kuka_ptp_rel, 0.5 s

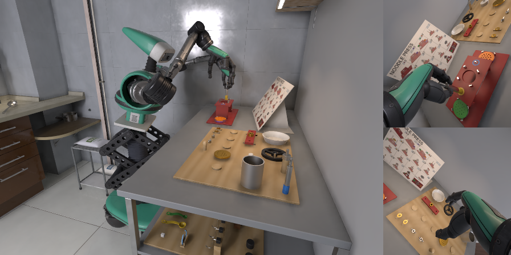R joints 117 61 -54 114 -97 105 -133, 472 -238 329, 5 0 -100, 100 0 5, 79, tips 15 0 124, 24 93 126, 7 94 125, -10 40 66, -21 39 60. L joints 138 63 -109 98 115 -64 -14, 558 234 195, 0 1 -100, -69 72 1, 7, tips 15 -35 124, 23 -58 125, 5 -56 125, -10 -41 57, -22 -42 51. Torso joints 159. Base. Camera 387 -1265 447, -5 94 -35, 100 5 0

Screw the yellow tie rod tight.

R: PTP_REL {A1 0.00, A2 0.04, A3 0.02, A4 0.10, A5 0.04, A6 0.02, A7 0.06}
R: GRIP(79.3)
L: PTP_REL {A1 -9.40, A2 -10.32, A3 7.09, A4 -19.88, A5 16.84, A6 -19.83, A7 -43.66}
L: GRIP(0.0)
L: SET_ring({ring_x 0.3, ring_y -1.7, ring_z -0.9})
